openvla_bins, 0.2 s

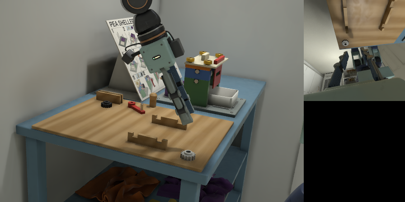R 80 22 877, 41 87 27, 16 -36 92, 48. Base. Camera 1262, 6 -95 -31

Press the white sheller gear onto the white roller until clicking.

121 148 114 120 110 117 89 128 128 128
